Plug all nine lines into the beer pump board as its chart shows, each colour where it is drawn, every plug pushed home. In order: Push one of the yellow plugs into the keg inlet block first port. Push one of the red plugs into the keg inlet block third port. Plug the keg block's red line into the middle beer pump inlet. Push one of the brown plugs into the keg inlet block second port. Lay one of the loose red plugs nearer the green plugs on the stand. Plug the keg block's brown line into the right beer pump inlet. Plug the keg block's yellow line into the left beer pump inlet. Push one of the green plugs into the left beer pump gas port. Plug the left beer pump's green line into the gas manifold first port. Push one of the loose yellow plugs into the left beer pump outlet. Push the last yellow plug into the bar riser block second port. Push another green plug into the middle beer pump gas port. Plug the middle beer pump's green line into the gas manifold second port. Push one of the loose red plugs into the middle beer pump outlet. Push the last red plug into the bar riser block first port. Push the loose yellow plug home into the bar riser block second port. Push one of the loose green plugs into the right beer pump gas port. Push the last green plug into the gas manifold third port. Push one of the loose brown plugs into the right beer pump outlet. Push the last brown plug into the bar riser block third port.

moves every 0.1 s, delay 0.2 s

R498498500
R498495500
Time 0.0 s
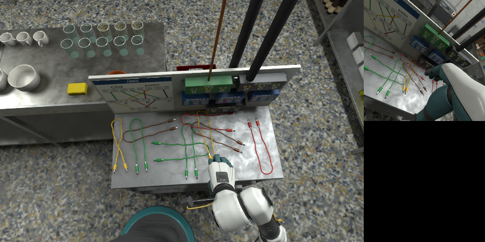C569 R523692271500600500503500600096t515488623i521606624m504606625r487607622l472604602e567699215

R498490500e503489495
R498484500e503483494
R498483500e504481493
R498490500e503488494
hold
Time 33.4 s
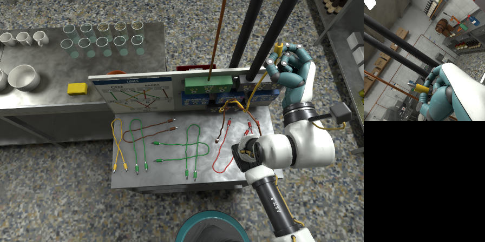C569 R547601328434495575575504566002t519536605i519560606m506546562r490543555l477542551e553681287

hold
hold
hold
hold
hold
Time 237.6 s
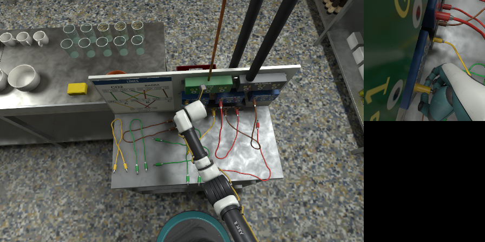C569 R500747361436562546570571501001t517538605i519561607m506546562r490543556l478542551e531717261

Rt502507496i501490494m500499505r500499502l501498503
Rt501495501i499501499m500498510r500499505l501498506
Rt501490501i499505500m500500508r500498506l501498507
R500497498t501489501i500505500m500500508r500499505
Rt500493501i500503500m500499505r500499504
Rt500498500m500500504r500500503l500500502
R499501499i500499500m499501504l500500501
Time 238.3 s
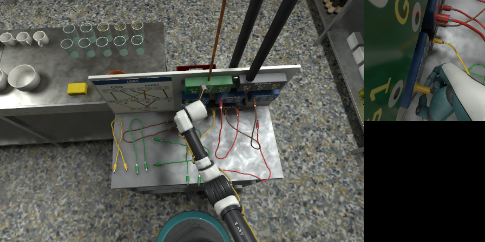C569 R500746361436562546570571502013t518527606i518567608m507544573r490541563l479539558e531717261

R504496495r500499501
R513488488r500499501
R521479478m500500501
R526471466m500500498
R521469454501497500500
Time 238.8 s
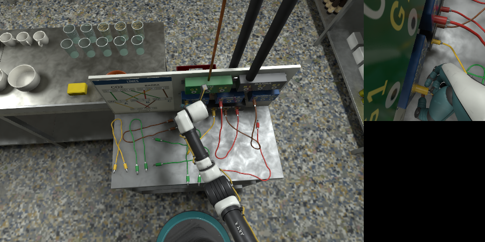C569 R503744358437562546570571502014t518527606i518567608m506544577r490540566l479539560e535720259

R512473444503491500500
R501479443505484499500
R493486454507475498500
R488491468509469497500
R486495480511466496500
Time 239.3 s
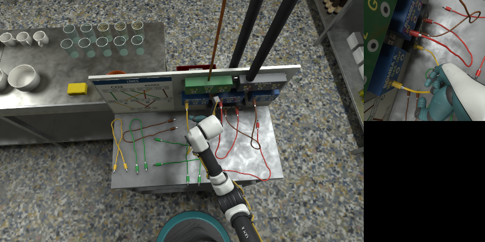C569 R510732335431560541570570515013t518527606i518567608m506544575r490540566l479539560e547733249

R486497484511466496500
R485499485511466496500
R485501484512467495500
R486503483512467495500
R486506481512467495500
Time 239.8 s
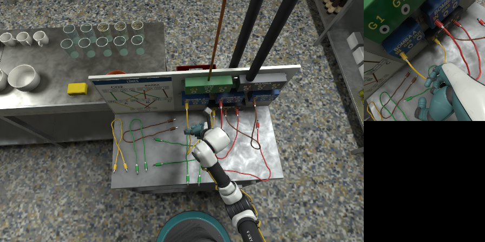C569 R503731325421561509552559562013t518527606i518567608m506544575r490540566l479539560e555736245

R486510478512467495500
R487514475512468495500
R487518471511467495500
R488521466511467495500
R489525461510466495500
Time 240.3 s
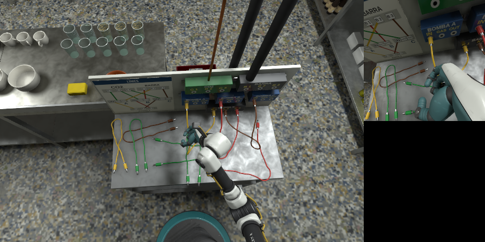C569 R497737314430569480513540591013t518527606i518567608m506544575r490540566l479539560e560739240

R491528458509466496500
R493530456508466496500
R496532455508466497500
R499532456507465497500
R504531460507465498500
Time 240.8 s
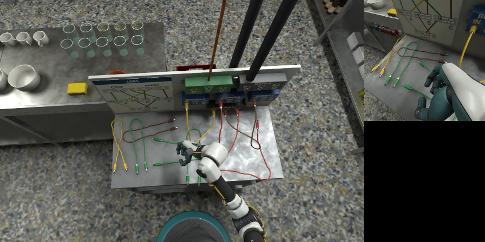C569 R494751294454578458463526589013t518527606i518567608m506544575r490540566l479539560e562744229

R509528466507465500500
R515526474506465502500
R523522485506465503500
R530519498506467505500
R538516513507470507500
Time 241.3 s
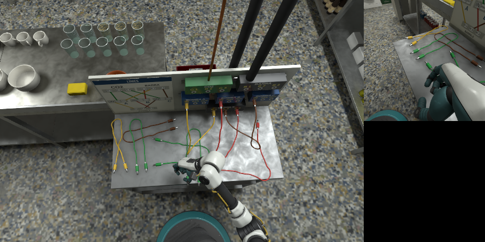C569 R499766277482584449419517556013t518527606i518567608m506544575r490540566l479539560e570744225

R541515523506475508500
R537518527505482508500
R528523523504488506500
R517527515503494504500
R507525505501497502500
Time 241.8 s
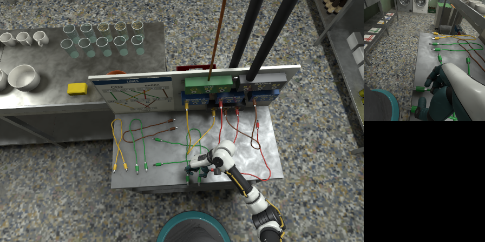C569 R517775285494588452402503518013t518527606i518567608m506544575r490540566l479539560e582735237

R502515500
R500504499
hold
hold
R498505495501497499500
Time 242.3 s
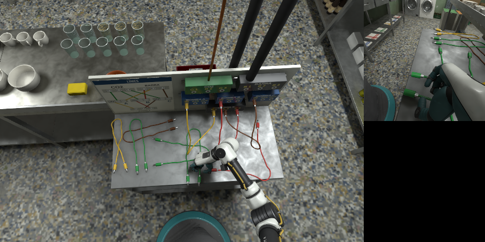C569 R520783288493588453401500514013t518527606i518567608m506544575r490540566l479539560e579736237

R497512490501495499500
R496516487500493500500
R497516486500494500500
R497514487501496500500
R498512488
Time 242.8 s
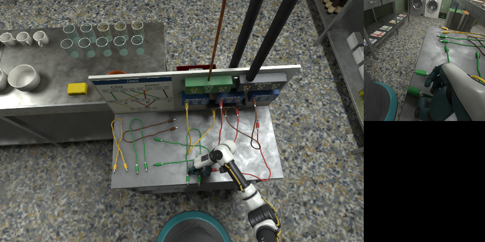C569 R519789284497588453400500507013t518527606i518567608m506544575r490540566l479539560e576738235

R499508491
R499504494
R500502496
hold
Rt499500501
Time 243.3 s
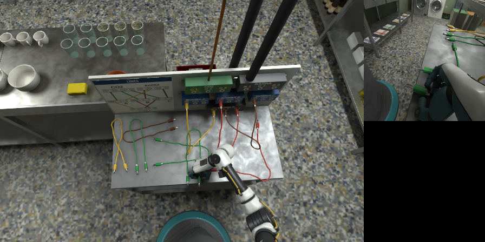C569 R519793281498589454400500505013t518527606i518566607m506544575r490540566l479539560e575740232

R500502498t500504501i500496501
hold
Rt500504500i500495500
Rt499503500i500495500
Ri500495500
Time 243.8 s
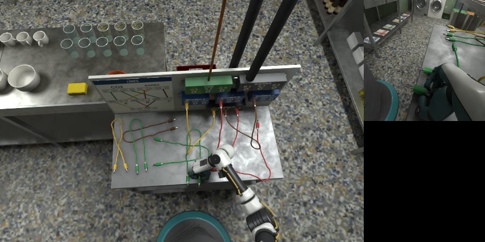C569 R519793281498589454400500505008t518531606i518563608m506544574r490540566l479539560e575740232

Rt499502500i500496500
R501502499499500499500t500503499i501496499m500500499
Rt501512494i503488494m501500497r500501498l500501498
Rt502520489i504481488r500500497l501500497
Rt502522487i503479486m500500497r500500497l501501497
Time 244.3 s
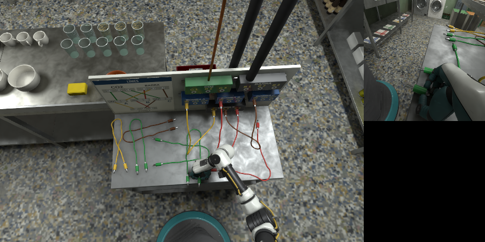C569 R519793281498589454400500505003t519533606i520559607m506544573r490540565l478539559e575740232

R499501498m500500497r500500497l501501497
R499501499500500500500m500500497r500500497
Rm500500497r500500497l500500498
Rt502522487m500500497r500500497l500500498
hold
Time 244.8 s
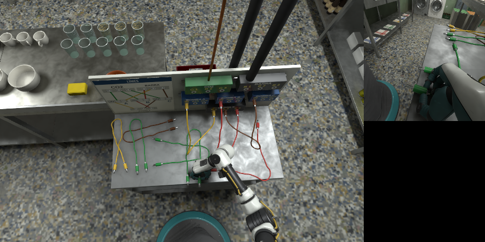C569 R519793281498589454400500505002t518534605i519558607m506544568r490540561l479540555e575740232

Rm500500497r500501497l500501498
R500502499
hold
Rm500501498r500501499l500501499
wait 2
R496494497501500500500r499501499
R491486494502499501500
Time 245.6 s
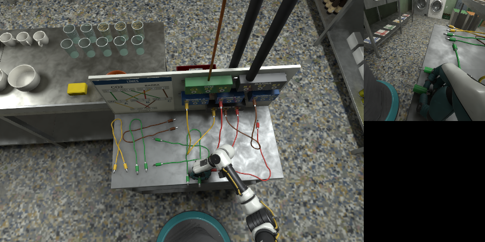C569 R519793281498589454400500505002t518535605i519558607m506545563r490542556l478542551e575740232

R484481490503499503500t503520488i504480487
R479481487503499505500t502516492i503484491m500501499r500501499l500500499
R475482485503500505500t502511495i502487494m500501498
R474479486502502505500t501509496i502489495m500500499
R474472488500505504500i502489494
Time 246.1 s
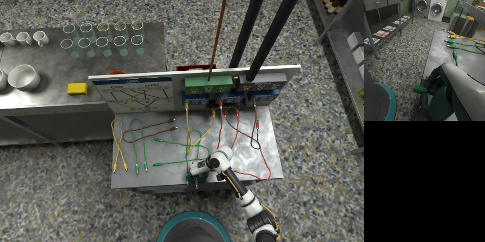C569 R513787277494590457400495504003t518535606i518559608m506546562r490543555l478542551e576741228

R475463490498507503500t501510495m500500501
R475454490497508504500
R476447490496509504500
R476442489495510505500
R475439489494511506500
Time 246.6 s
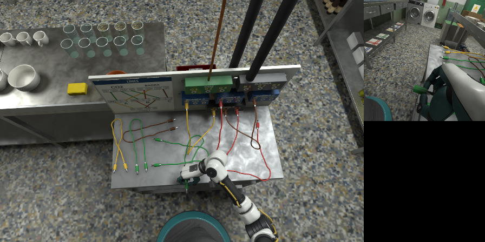C569 R500770272484589457402489513003t518534606i518559608m506546562r490543555l478542550e575743226

R474438490493511507500
R475436492492511507500
R477435495490511507500
R479434497489512506500
R481433499488512506500t501512494i503486492r500500501
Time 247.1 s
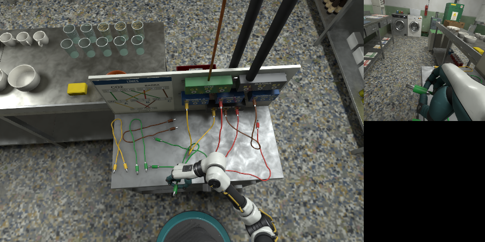C569 R487737267466580452408482535003t518534606i518559608m506546562r490543555l478542550e573741230

R483433502487511506500t502514493i504484490
R484435506487510506500t502517491i504483488
R483436509487510507500t502519490i504481487
R482437513488509508500t503521488i505479486
R482439515488509509500t503522487i505479485
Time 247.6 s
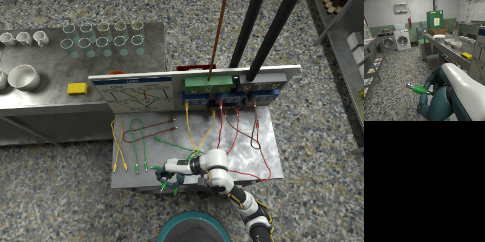C569 R479705269449565444418483555003t517534606i518558608m506546562r490543556l478542550e566735244

R483442515489508509500
R484446514490507509500
R484448516490506509500
R483450520490506509500t502518490i504482488r500500499
R482452524489506508500t502514493i503486491m500500499r500501498
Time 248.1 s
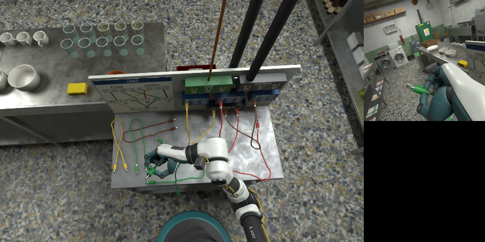C569 R471680276435548441427483567003t517534606i518558608m506546562r490543556l478542550e553727255

R480453528488506508500t501511495i502488493
R477456531487506507500t502513493i503486491r499500500
R475461532487506506500t502516492i503484490m500500501r500500501
R473467531487506505500t502518490i504482488
R473473528488505503500t502520489i504480486
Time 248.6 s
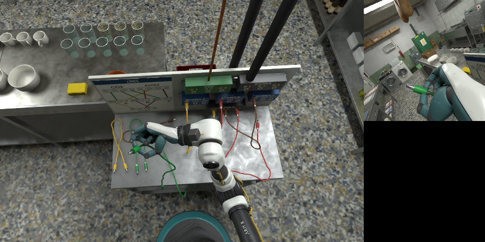C569 R461657290424527440436489576003t517534606i518558608m506546561r490544555l478542550e535715263

R477478520490504502500t503522487i504479484
R482483513492503501500
R484486510493502501500
R482486510493502500500t503518490i504482488
R477487511493502500500t503514493i503486491m500500499r500500499
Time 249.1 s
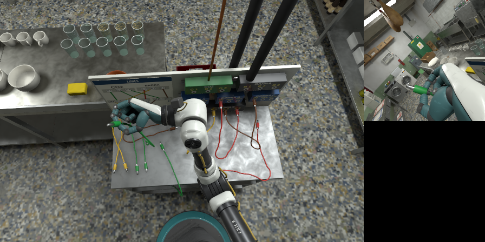C569 R450646301420513441441500581003t517534606i519558607m506546562r490544556l478542550e523705265

R474488510492502499500t502509496i502489494
R481493506494501499500t502512494i503487492
Rt502514493i503485491m500500501
hold
R501498498t501510496i502489494
